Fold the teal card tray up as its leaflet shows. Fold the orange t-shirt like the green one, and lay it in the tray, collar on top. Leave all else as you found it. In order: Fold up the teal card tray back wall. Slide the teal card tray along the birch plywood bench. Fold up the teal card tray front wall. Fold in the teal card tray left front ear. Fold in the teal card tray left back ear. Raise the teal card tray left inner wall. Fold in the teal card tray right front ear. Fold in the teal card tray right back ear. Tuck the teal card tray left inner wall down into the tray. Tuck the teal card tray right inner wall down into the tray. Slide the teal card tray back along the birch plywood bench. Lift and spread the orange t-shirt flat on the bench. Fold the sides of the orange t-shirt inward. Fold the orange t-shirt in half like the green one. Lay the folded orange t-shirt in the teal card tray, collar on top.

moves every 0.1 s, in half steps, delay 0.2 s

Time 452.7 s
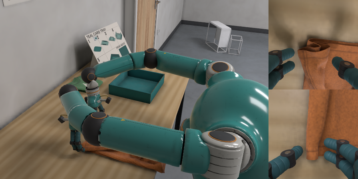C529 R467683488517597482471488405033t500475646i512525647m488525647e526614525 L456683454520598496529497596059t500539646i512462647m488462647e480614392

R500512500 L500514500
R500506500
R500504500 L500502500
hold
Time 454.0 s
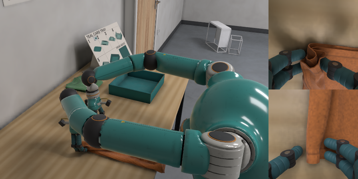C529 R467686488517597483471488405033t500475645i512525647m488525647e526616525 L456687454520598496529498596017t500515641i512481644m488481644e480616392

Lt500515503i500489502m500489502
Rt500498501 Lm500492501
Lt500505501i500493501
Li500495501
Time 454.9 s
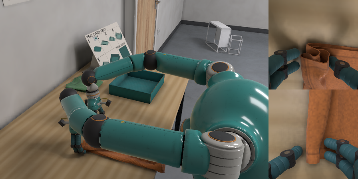C529 R467686488517597483471488405034t500474645i512525647m488525647e526616525 L456687453520598496529498596042t500530646i512471646m488471646e480616392

Lt500506502i500496501m500496501
Rt500502500i500498500m500498500 Lt500510504i500493503m500493503
Rt500510497i500492498m500492498 Lt500512504m500492503
Rt500519493i500485495m500485495 Lm500497501
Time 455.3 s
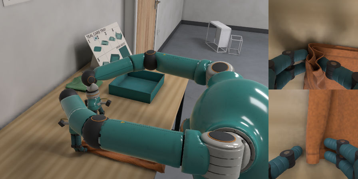C529 R467686487517597483471488405034t500474645i512525647m488525647e526616525 L456687453520598496529498596021t500518643i512480645m488480645e480616392

Rt500523491i500482494m500482494
R500500500t500494503i500504502m500504502 Li500497501
Rt500491505i500505503m500505503 L498502498t500497499i500501500m500503499
Rt500494504i500503502m500503502 Lt500490497i500507498m500508498
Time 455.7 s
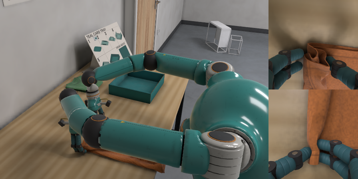C529 R467686488517597482471488405001t500492639i512511642m488511642e526616525 L456687453520598496529498596033t500526646i512477646m488475647e480616392

Rt500495502i500504501m500504501 Lt500483494i500512496m500513496
Rt500495502 Lt500484494i500513496m500513496
Rt500497501i500502501m500502501 Lt500485494i500513496m500513496
Rt500498502 L500500500t500495499i500506499m500506499
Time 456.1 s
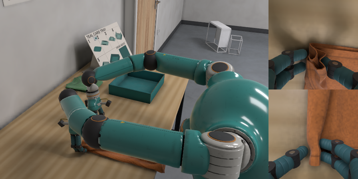C529 R467686488517597482471488405017t500483644i512517646m488517646e526616525 L455687453520598496529498596013t500514642i512485644m488484644e480616392

Rt500501500i500499500 Lt500502503i500500502m500500502
Rt500512496i500491497m500491497 L500500498t500503503
Rt500522490i500483494m500483494 Lt500503503i500499502m500499502
R500502500t500524488i500481492m500481492 Lt500502502i500499501m500499501
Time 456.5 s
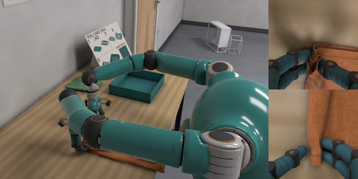C529 R467686488517597482471488405019t500482645i512519646m488519646e526616525 L455687453520598496529497596003t500510641i512489644m488489644e480616391

Rt500491504i500504503m500504503 Lt500502502
Rt500493504i500504503m500505503
Rt500500502i500499501m500499501
Rt500511496i500492497m500493497
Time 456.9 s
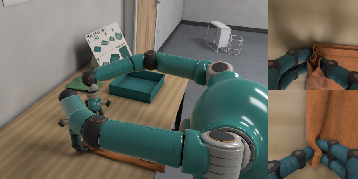C529 R467686488517597482471488405002t500492642i512511645m488511644e526616525 L455687453520598496529497596007t500513644i512488645m488488645e480616391

R500502500t500509496i500493497m500494498
Rt500509496i500492497m500492497 L500500498t500496499i500502500m500502500
Rt500506497i500494498m500494498 Lt500493498i500505499m500505499
Rt500513494i500489496m500489496 Lt500490495i500508497m500508497
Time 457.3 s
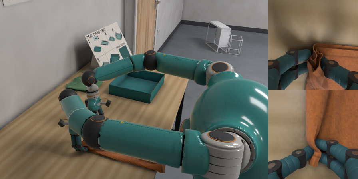C529 R467686488517597482471488405000t500494642i512509644m488509644e526616525 L455687453520598496529497596008t500513645i512488645m488488645e480616391

Rt500520488i500484492m500483492 Lt500490495i500509497m500509497
Rt500522486i500482491m500481491 L498500498t500490495m500508497
Rt500523486i500481491m500481491
hold
Ri500481490
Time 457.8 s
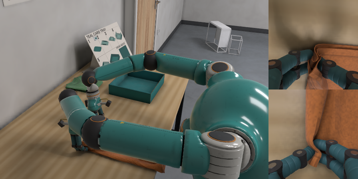C529 R467686488517597482471488405000t500495642i512508644m488508644e526616525 L455687452520598496529497596000t500509643i512492645m488491645e480616391

Rt500523485m500480490
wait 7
R506486497503500504500 L506486499501500504500
R511474495505500509500 L513472496503502508500
R515468494505498511500 L517468492503502510500
R519472492505498511500e517472522 L519472492503502510500
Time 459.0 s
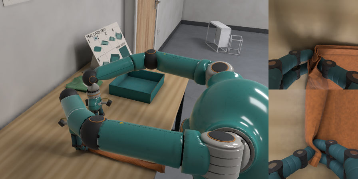C529 R467684487514598484471488405000t500495642i512507644m488509644e527615526 L456685452518598497530497595000t500509643i512492645m488492645e479615389

R521474491505500511500e519470523 L521474493503502510500
R523474491505500509500 L523474491503500510500
R525476491505500509500 L523476491503500510500e498468469
R523476491505500511500 L523476491503502510500
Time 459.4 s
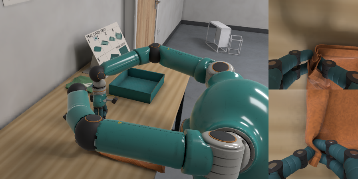C529 R471678486506599488473490404000t500495642i512507645m488508644e531609531 L460679450510600499531498595000t500509643i512492645m488492645e478609382

R525476493505498509500 L525476491503502510500
R525476491505498509500 L525478491503502508500
R523476491505500511500 L523476491505502509500
R523476491505500509500 L523476491503502510500
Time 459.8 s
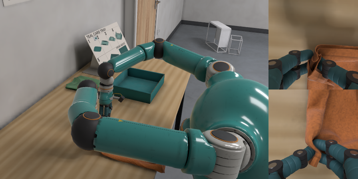C529 R477673484499600491474492404000t500495642i512507645m488508644e535604535 L465673449501600501532498595000t500509643i512492645m488492645e477603376

R525476491505498509500 L525476491503502510500
R525476491505498511500 L525476491503502510500
R523476491505500511500 L523476491503500510500
R523476491505500509500 L523476491503500510500
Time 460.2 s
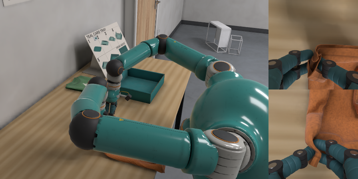C529 R482668482491600495476493403000t500495642i512507645m488508644e539600538 L470668447494600504534498594000t500509643i512492645m488492645e477599371

R525478491505498509500 L525476491503502510500
R525476493505498509500 L525478491503502510500
R525476491505500509500 L525476491503502510500
R523478491505500511500 L524476489503502510500
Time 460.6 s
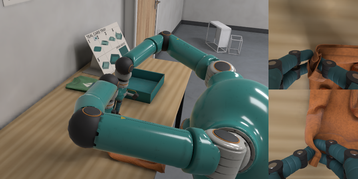C529 R487662480484599499477495403000t500495642i512507645m488508644e542597540 L476663445485599507535499594000t500509643i512492645m488492645e478594368

R523478491505500511500 L526478489503500508500
R525478491505500509500e510476501 L525480491503500510500
R527480492505498509500 L525482491503502510500
R528482490505498511500 L528482490503502510500
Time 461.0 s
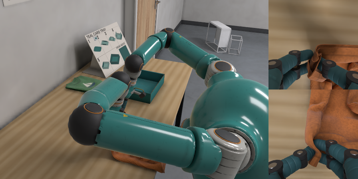C529 R492657478476597502477497403000t500495642i512507645m488508644e545594541 L481657443478597509536499593000t500509643i512492645m488492645e479590365

R528482490505500511500 L530482490503502510500
R530484490505500509500 L530484490503502510500
R530484490505498509500 L530484490503500510500e508478503
R527486492505498509500 L527486492503500508500e508478503
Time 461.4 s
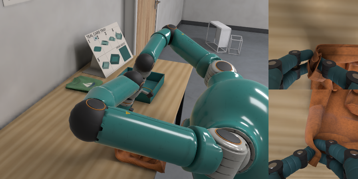C529 R498653476468595505478498402000t500495642i512507645m488508644e547589541 L487654441470595512537500593000t500509643i512492645m488492645e480586364

R519492494503500506500 L517492494501502506500
hold
L500500500
L500500500
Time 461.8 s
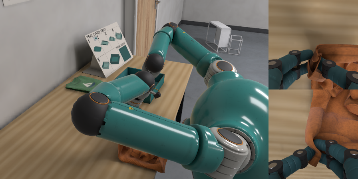C529 R503651474463593508479500402000t500496642i512507645m488508644e548587541 L491651439465592514538501592000t500509643i512492645m488492645e481582364

hold
hold
hold
hold
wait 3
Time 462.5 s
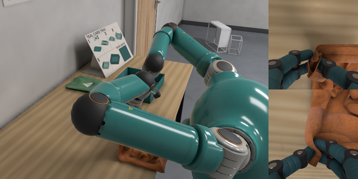C529 R503651474463593508479500402000t500496642i512507645m488508644e548587541 L491651439465593514538501593000t500509643i512492645m488492645e481582365

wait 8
R498500500
L498500502 B499500500
R496500501 L496500501 B498500500
R494498501 L494500501 B497499500
R494498501 L492500501 B496499500
R492500501 L492500501 B495499500
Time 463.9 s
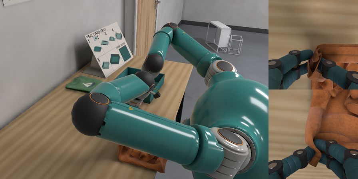C529 R502651474463593508479500402000t500496642i512507645m488508644e548587541 L491651439465593514538501593000t500509643i512492645m488492645e482583364

R490500503 L490500501 B495500500
R488500502 L488500500 B494500500
R486500502 L486500502 B493499500
R486500502 L485500504 B492499500
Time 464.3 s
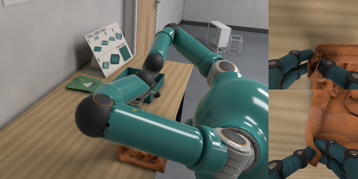C529 R502650474463593508479500402000t500496642i512507645m488508644e549587540 L491651439465593514538501593000t500509643i512492645m488492645e483583364

R485500504 L485498504 B492499500
R484500502 L484498502 B491499500
R480500501 L479500503 B490499500
R479500503 L479500503 B490499500
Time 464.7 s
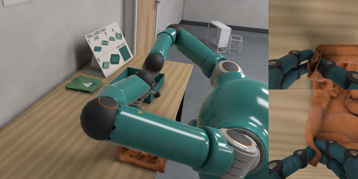C529 R502650475463593508479500402000t500496642i512507645m488508644e552588539 L491651439465593514538501593000t500509643i512492645m488492645e486584362

R479500505 L479500503 B489498500
R475500505 L477500505 B488498500
R475500505 L475500505 B487499500
R475500503 L475500505 B487499500
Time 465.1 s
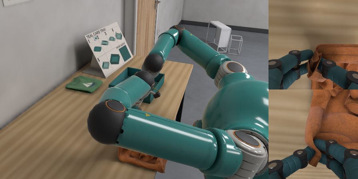C529 R502651475464593508479500402000t500496642i512507645m488508644e555589538 L491651439465593514538501592000t500509643i512492645m488492645e491585361

R473500503 L473500503502500500500 B487498500
R471500504 L471500504 B486498500
R471500508 L471498506 B485498500
R471498506 L471498506e501498504 B485498500
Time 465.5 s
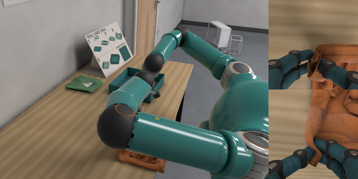C529 R502651474463593508479500402000t500496642i512507645m488508644e559590536 L491651439465593514538500593000t500509643i512492645m488492645e496586359

R471498504e493496493 L471500504 B485498500
R469500504 L469500506 B485498500
R467500506 L467498506 B484498500
R467502506 L467500506 B483498500
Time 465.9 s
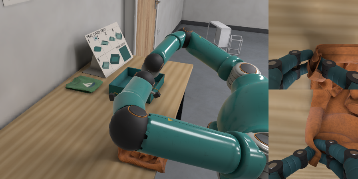C529 R502650475463593508479500402000t500496642i512507645m488508644e564590534 L491651439465592514538500593000t500509643i512492645m488492645e502586358

R469498506 L469500506 B483498500
R469498506 L469500506 B483498500
R465500507 L467500506 B483498500
R465500505 L465500505 B483498500
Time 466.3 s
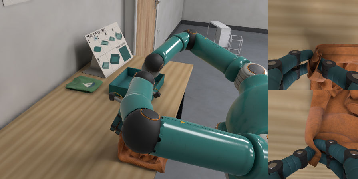C529 R502650474463593508479500402000t500496642i512507645m488508644e568591530 L491651439465592514538500593000t500509643i512492645m488492645e509587357

R467500506 L465498505 B483498500
R467500506 L467498506 B483498500
R465500505 L467500506 B483498500
R465500505 L465500505 B483498500
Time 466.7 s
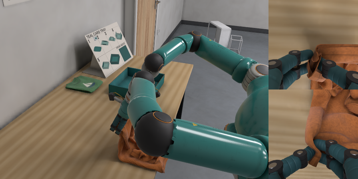C529 R502651475464593508479500402000t500496642i512507645m488508644e573592527 L491651439465592514538500593000t500509643i512492645m488492645e516589357

R465500505 L465500505 B483498500
R467498506 L467500506 B483498500
R467498506e490496487 L467500506 B483498500
R467500506 L467498506 B483498500
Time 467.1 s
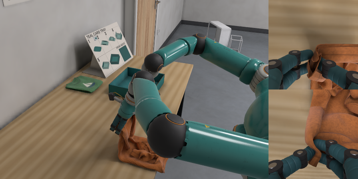C529 R502651474464593508479500402000t500496642i512507645m488508644e577594523 L491651439465592514538500593000t500509643i512492645m488492645e523590357

R467498506 L467498506 B483498500
R467500506 L467498506 B484498500
R469500506 L469500506 B484498500
R469500506 L469502506 B485498500
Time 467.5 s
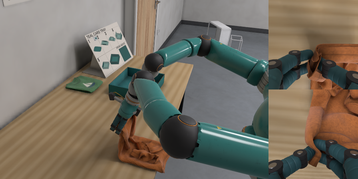C529 R502650474464593508479500402000t500495642i512507645m488508644e582594518 L491651439465592514538500593000t500509643i512492645m488492645e530592359

R469500504 L471500506 B485498500
R471500504 L471500504 B485499500
R473500505500500502500 L473500505 B486499500
R473498505 L473500505 B486498500
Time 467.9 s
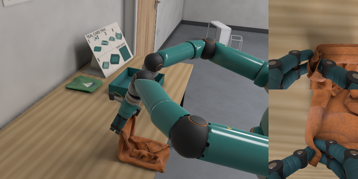C529 R502651474464593508479500402000t500495642i512507645m488508644e585595513 L491651439465592514538500593000t500509643i512492645m488492645e536594361

R473500505 L473500505 B487498500
R475500507 L475500505 B487498500
R475500503 L477498505 B488499500
R477500503 L477500503 B489499500
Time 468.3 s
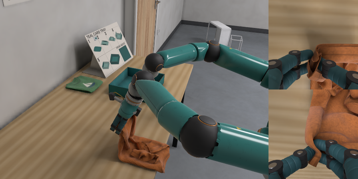C529 R502651474463593508479500402000t500495642i512507645m488508644e589597508 L491651439465592514538500592000t500509643i512492645m488492645e542595363

R477500503 L479500503 B489499500
R479500505 L479500503 B490499500
R481498504 L481498504 B491499500
R484498502 L483500504 B491499500
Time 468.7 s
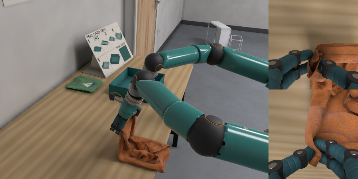C529 R502651474463593508479500402000t500495642i512507645m488508644e591598504 L491651439465592514538500593000t500509643i512492645m488492645e547596365

R484500502 L483502504 B492499500
R486500502 L486500502 B493499500
R488500502 L488500502 B494499500
R488500502 L490500503 B494499500
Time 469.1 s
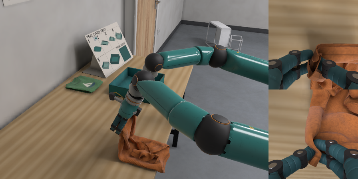C529 R502650474463593508479500402000t500495642i512507645m488508644e593599499 L491651439464592514538500593000t500509643i512492645m488492645e552597367

R490500503 L490498503 B495499500
R494498501 L492498501 B496500500
R494500501 L494500501 B497500500
R494500499 B498500500
